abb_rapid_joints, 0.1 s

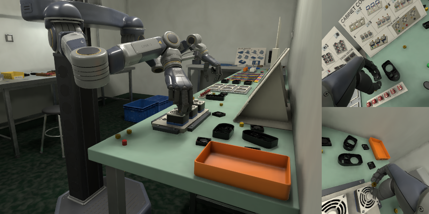R joints 26 75 -81 98 40 -113 104, 510 -141 69, 0 0 -100, 70 -71 0, 15, tips 15 31 124, 24 61 125, 7 62 125, -10 43 57, -22 42 52. L joints 87 65 -67 106 64 -80 8, 452 407 99, 0 0 -100, -100 0 0, 23, tips 15 -28 124, 24 -66 126, 6 -66 126, -10 -40 66, -21 -39 59. Torso joints 476. Base. Camera 774 -791 267, -45 85 -26, 88 47 0
T_ROB_R: MoveAbsJ [25.6,75.1,-80.8,97.6,39.5,-113.4,103.5], vmax, fine, tool0;
T_ROB_R: g_MoveTo 15.5;
T_ROB_R: Set_thumb [14.9,31.3,124.2];
T_ROB_R: Set_index [24.4,61.2,125.4];
T_ROB_R: Set_middle [6.5,62.3,125.5];
T_ROB_R: Set_ring [-9.8,42.7,56.8];
T_ROB_R: Set_little [-22.0,41.6,51.6];
T_ROB_L: MoveAbsJ [86.6,65.0,-66.6,105.6,64.1,-80.4,7.5], vmax, fine, tool0;
T_ROB_L: g_MoveTo 23.2;
T_ROB_L: Set_thumb [15.4,-27.9,124.3];
T_ROB_L: Set_index [23.6,-66.1,125.8];
T_ROB_L: Set_middle [6.0,-66.1,125.7];
T_ROB_L: Set_ring [-10.1,-39.9,66.2];
T_ROB_L: Set_little [-21.1,-39.4,59.5];
Set_torso [476.3];
Set_base [0.0,0.0,0.0];

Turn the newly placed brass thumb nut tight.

T_ROB_R: MoveAbsJ [36.2,78.2,-85.0,105.5,42.9,-96.1,84.7], vmax, fine, tool0;
T_ROB_R: g_MoveTo 16.4;
T_ROB_R: Set_thumb [15.1,31.5,124.3];
T_ROB_R: Set_index [23.8,62.4,125.4];
T_ROB_R: Set_middle [6.5,62.4,125.5];
T_ROB_R: Set_ring [-9.9,41.2,60.9];
T_ROB_R: Set_little [-21.4,40.6,55.1];
T_ROB_L: MoveAbsJ [86.6,64.9,-66.7,105.7,64.0,-80.4,7.5], vmax, fine, tool0;
T_ROB_L: g_MoveTo 22.6;
T_ROB_L: Set_thumb [16.1,-28.6,123.9];
T_ROB_L: Set_middle [5.9,-66.1,125.7];
T_ROB_L: Set_ring [-10.1,-39.8,66.2];
T_ROB_L: Set_little [-20.8,-39.4,59.5];
Set_base [-0.1,0.1,0.0];
